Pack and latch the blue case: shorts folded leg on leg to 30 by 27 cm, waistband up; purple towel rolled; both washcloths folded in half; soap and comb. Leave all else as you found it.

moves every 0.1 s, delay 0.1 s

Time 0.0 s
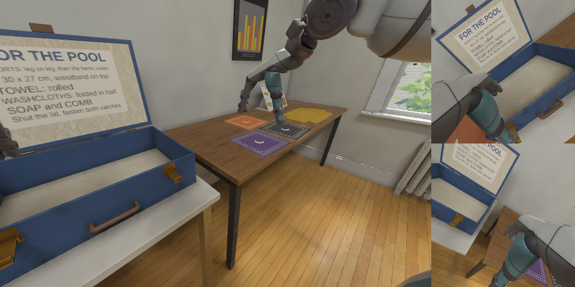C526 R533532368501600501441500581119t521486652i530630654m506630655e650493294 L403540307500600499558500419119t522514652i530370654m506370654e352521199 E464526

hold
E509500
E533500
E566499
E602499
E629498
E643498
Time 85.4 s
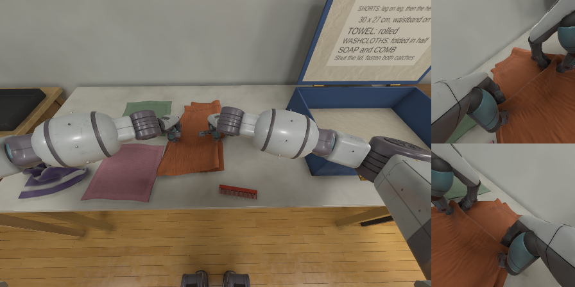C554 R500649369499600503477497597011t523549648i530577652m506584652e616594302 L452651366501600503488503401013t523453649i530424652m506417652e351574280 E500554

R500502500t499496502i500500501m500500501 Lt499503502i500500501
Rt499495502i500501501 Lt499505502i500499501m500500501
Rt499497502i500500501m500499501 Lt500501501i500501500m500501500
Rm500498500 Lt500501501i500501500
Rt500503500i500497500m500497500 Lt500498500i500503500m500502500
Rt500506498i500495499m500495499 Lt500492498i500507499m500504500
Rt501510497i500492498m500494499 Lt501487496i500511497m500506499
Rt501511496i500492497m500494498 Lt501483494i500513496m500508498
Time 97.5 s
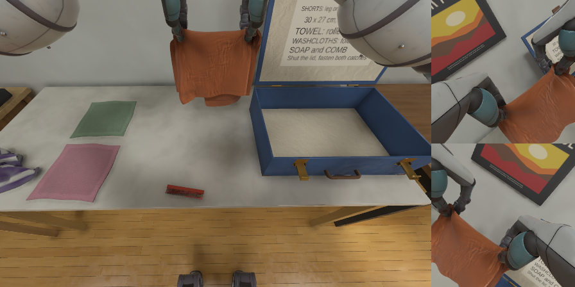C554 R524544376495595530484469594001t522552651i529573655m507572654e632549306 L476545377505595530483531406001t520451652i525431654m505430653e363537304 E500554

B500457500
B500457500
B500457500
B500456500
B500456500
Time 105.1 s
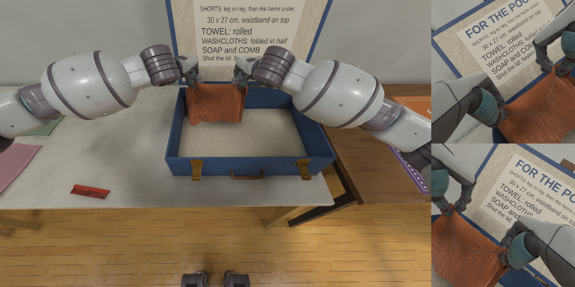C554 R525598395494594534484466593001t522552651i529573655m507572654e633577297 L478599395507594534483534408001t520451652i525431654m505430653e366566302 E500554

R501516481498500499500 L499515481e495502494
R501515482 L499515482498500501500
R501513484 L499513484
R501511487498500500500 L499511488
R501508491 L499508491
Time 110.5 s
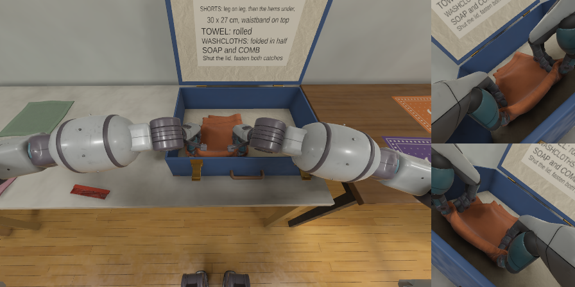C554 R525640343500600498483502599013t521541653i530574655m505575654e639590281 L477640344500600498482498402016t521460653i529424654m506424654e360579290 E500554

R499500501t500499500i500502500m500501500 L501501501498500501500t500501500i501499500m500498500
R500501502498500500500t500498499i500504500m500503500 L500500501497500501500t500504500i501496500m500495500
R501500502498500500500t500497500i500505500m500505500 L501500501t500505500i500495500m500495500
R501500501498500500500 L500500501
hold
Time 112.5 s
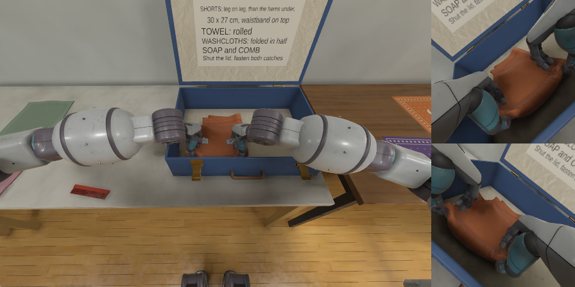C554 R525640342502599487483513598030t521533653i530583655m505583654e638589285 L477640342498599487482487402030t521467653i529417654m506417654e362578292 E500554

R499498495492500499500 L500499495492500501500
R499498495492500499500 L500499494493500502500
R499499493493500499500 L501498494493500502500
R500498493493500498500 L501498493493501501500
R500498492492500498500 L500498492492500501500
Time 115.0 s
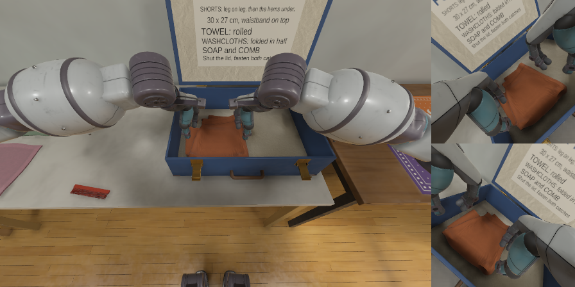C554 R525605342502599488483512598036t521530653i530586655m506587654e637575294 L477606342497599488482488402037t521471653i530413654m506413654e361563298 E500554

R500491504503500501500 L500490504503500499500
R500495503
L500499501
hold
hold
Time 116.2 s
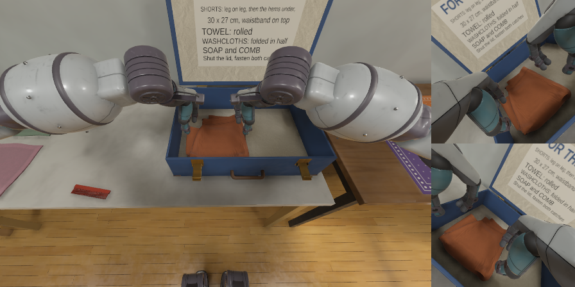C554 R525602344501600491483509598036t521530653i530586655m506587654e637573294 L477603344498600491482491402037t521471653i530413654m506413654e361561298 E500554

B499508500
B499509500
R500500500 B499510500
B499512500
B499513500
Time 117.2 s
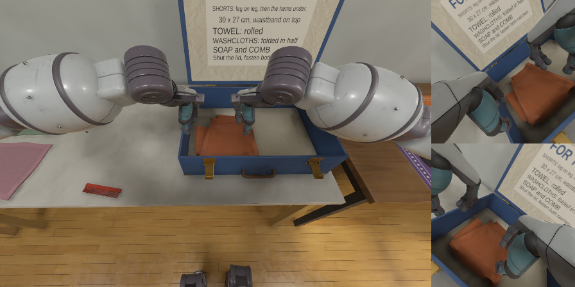C554 R525602344501600491483509598036t521530653i530586655m506587654e637573294 L477603344499600491482491402037t521471653i530413654m506413654e361561298 E500554

B498520500
B498521500
B497522500
B497524500
B497525500
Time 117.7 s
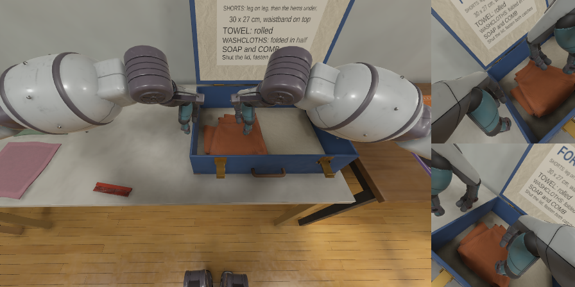C554 R525602344501600491483509598036t521530653i530586655m506587654e637573294 L477603344499600491482491402037t521471653i530413654m506413654e361561298 E500554

B497526500
B497527500
L500500500 B497528500
B497529499
B497530499
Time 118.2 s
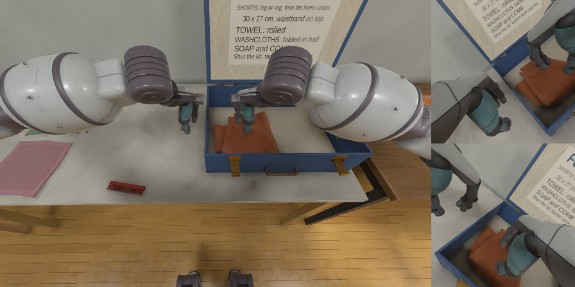C554 R525602344501600491483509598036t521530653i530586655m506587654e637573294 L477603344499600491482491402037t521471653i530413654m506413654e361561298 E500554

B497531500
B496532500
B496533500
B496534500
B496534500
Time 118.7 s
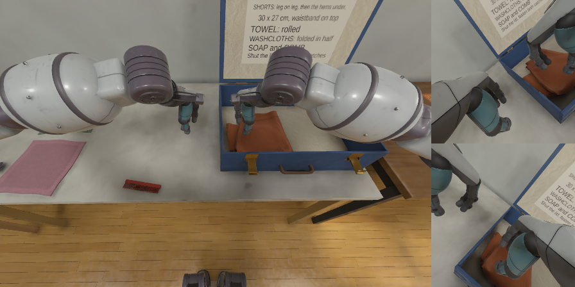C554 R525602344501600491483509598036t521530653i530586655m506587654e638573294 L477603344499600491482491402037t521471653i530413654m506413654e361561298 E500554

B496535500
B496536500
B496537500
B496538500
B496539500
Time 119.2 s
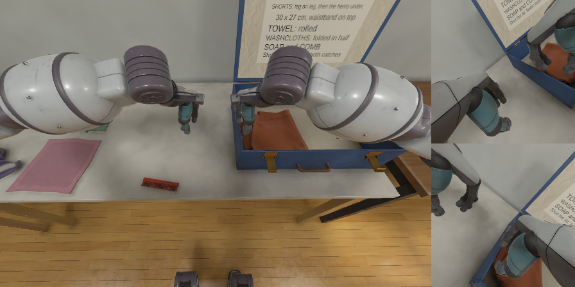C554 R525602344501600491483509598036t521530653i530586655m506587654e637573294 L477603344499600491482491402037t521471653i530413654m506413654e361561298 E500554

B496539500
B495540500
B495540500
B495541499
B496541499
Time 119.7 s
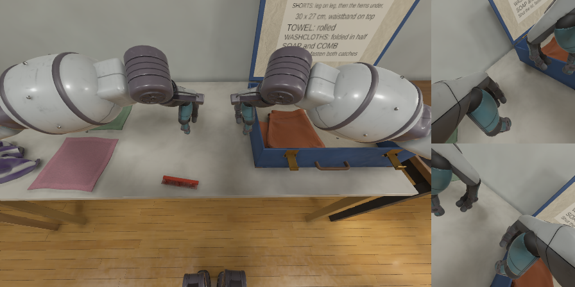C554 R525602344501600491483509598036t521530653i530586655m506587654e637573294 L477603344499600491482491402037t521471653i530413654m506413654e361561298 E500554

B495542500
B495542500
B495543500
B496543500
B495544500
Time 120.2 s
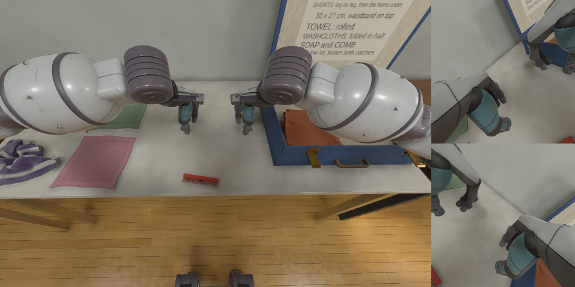C554 R525602344501600491483509598036t521530653i530586655m506587654e638573294 L477603344499600491482491402037t521471653i530413654m506413654e361561298 E500554

B495544500
B495544500
B495544500
B495545500
B495545499
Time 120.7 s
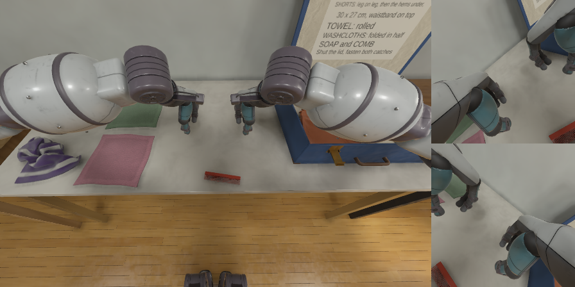C554 R525602344501600491483509598036t521530653i530586655m506587654e638573294 L477603344499600491482491402037t521471653i530413654m506413654e361561298 E500554

B495545500
B495545500
B495545500
B495545499
B495544500
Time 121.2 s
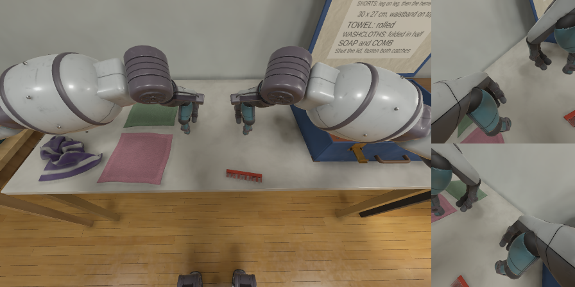C554 R525602344501600491483509598036t521530653i530586655m506587654e638573294 L477603344499600491482491402037t521471653i530413654m506413654e361561298 E500554

B495544500
B495545500
B495545500
B495544500
B495544500
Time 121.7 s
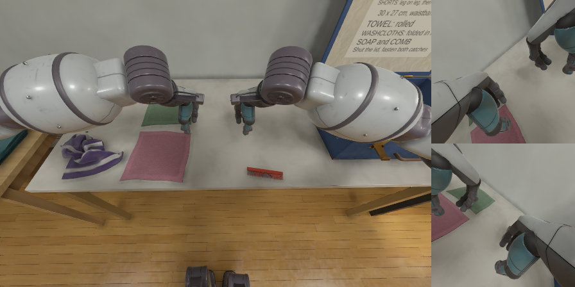C554 R525602344501600491483509598036t521530653i530586655m506587654e637573294 L477603344499600491482491402037t521471653i530413654m506413654e361561298 E500554

B495544499
B495544500
B495543500
B495543500
B496542499
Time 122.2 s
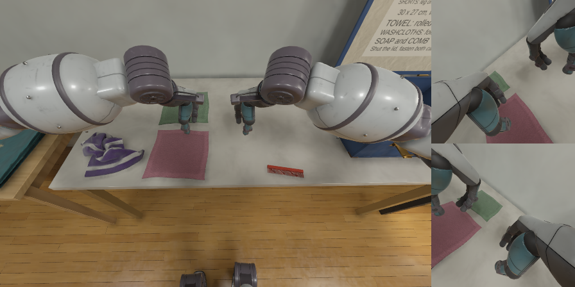C554 R525602344501600491483509598036t521530653i530586655m506587654e638573294 L477603344499600491482491402037t521471653i530413654m506413654e361561298 E500554

B496542500
B495541500
B495541500
B495540500
B496540500
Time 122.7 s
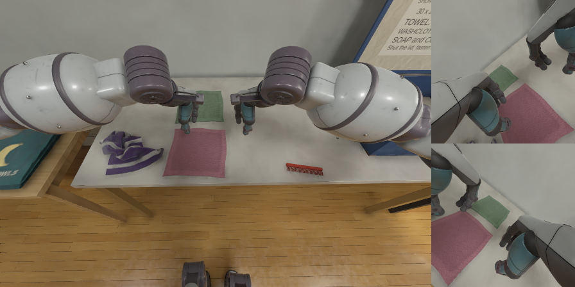C554 R525602344501600491483509598036t521530653i530586655m506587654e636573294 L477603344499600491482491402037t521471653i530413654m506413654e359561298 E500554

B496539500
B496539500
B496538500
B496537500
B496536499
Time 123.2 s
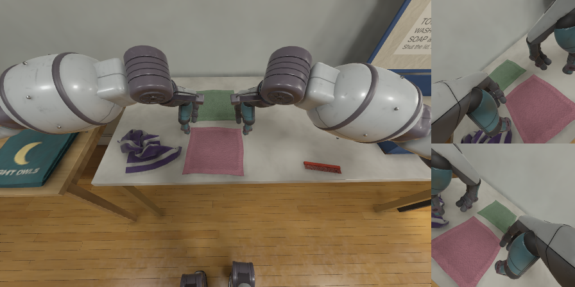C555 R525602344501600491483509598036t521530653i530586655m506587654e638573294 L477603344499600491482491402037t521471653i530413654m506413654e361561298 E500554

B496535500
B496534500
B496534500
B496533499
B496532500
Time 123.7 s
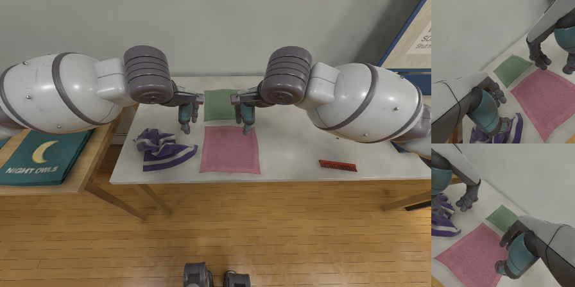C554 R525602344501600491483509598036t521530653i530586655m506587654e638573294 L477603344499600491482491402037t521471653i530413654m506413654e361561298 E500554

B496531500
B497530500
B497529500
B497528500
B497527500
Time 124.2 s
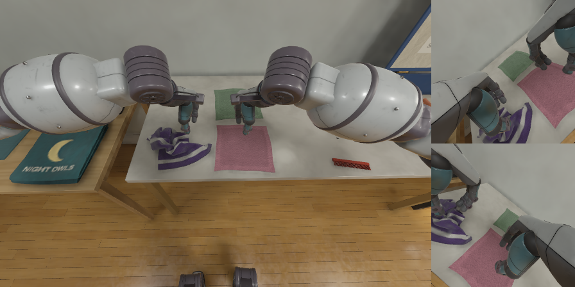C554 R525602344501600492483509598036t521530653i530586655m506587654e638573294 L477603344499600491482491402037t521471653i530413654m506413654e361561298 E500554

B497526500
B497525500
B497523500
B498522500
B498521500
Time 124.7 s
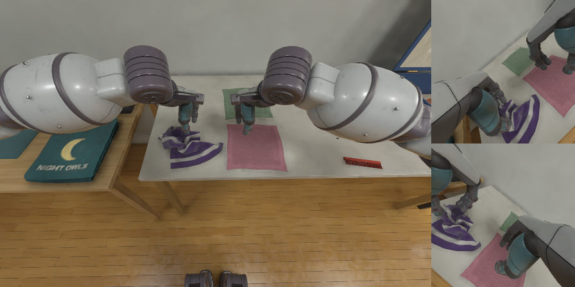C554 R525602344501600491483509598036t521530653i530586655m506587654e638573294 L477603344499600491482491402037t521471653i530413654m506413654e361561298 E500554

B498520500
B498519500
B498518500
B498517500
B498515500
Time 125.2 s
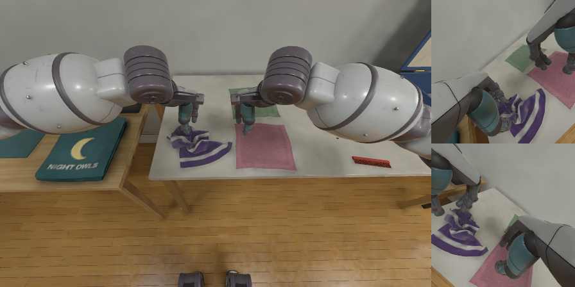C554 R525602344501600491483509598036t521530653i530586655m506587654e638573294 L477603344499600491482491402037t521471653i530413654m506413654e361561298 E500554

B498514500
B498513500
B499512500
B499510500
B499509500
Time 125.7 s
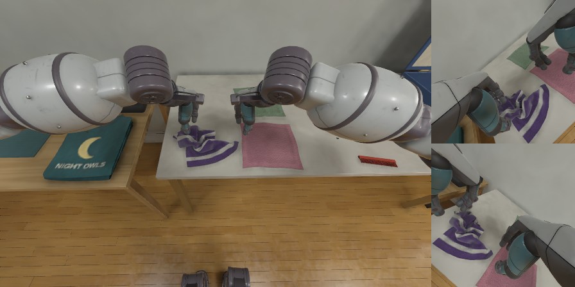C554 R525602344501600492483509598036t521530653i530586655m506587654e638573294 L477603344499600491482491402037t521471653i530413654m506413654e361561298 E500554

B499508500
B500506499
B500505499
B500504500
hold
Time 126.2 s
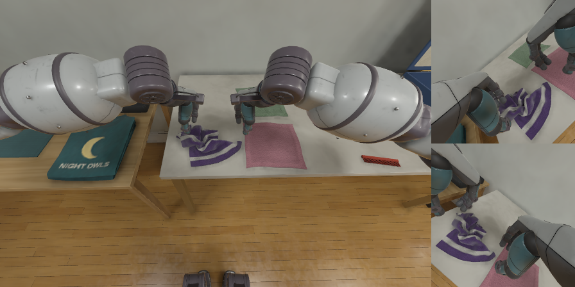C554 R525602344501600492483509598036t521530653i530586655m506587654e638573294 L477603344499600491482491402037t521471653i530413654m506413654e361561298 E500554

hold
hold
hold
R501505502501498500500t500499500i500501500m500501500 L501504497501499500500
R500511505501495500500 L501509494501498500500t501501500i500499500m500499500
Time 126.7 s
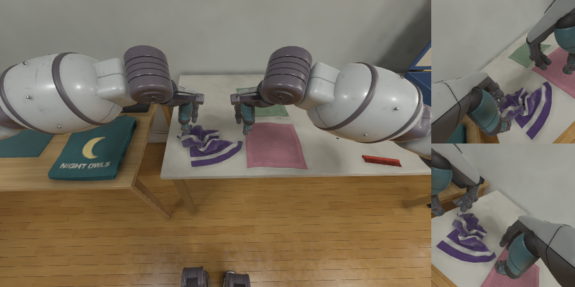C554 R525602344501600491483509598036t521530653i530586655m506587654e637573294 L477603344499600491482491402037t521471653i530413654m506413654e361561298 E500554

R500519507502492501500t500498500i500502500m500501500 L502516491502497500500
R501524509503490502500m500501500 L504520490503496500500t500502500i500498500m500498500
R502530510503488502500t500498500m500502500 L504527488503496500500
R501532511503486502500i500501500 L504530488504495500500t500502500i500498500m500498500
R501534510504485502500t500498500i500502500m500502500 L503533489504495500500e503520495
